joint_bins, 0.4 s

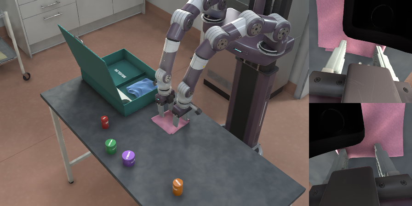R joints -13 71 22 64 15 24 -94, 495 -62 25, -2 10 -99, 100 7 -1, 57. L joints -17 70 21 66 16 21 -84, 488 38 26, 1 -10 -99, -100 -6 0, 57. Torso joints 869. Base. Camera 1420 979 1317, -47 -58 -66, -78 63 0

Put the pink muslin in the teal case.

128 135 127 122 128 129 128 154 128 135 127 122 128 129 129 155 128 128 128 128
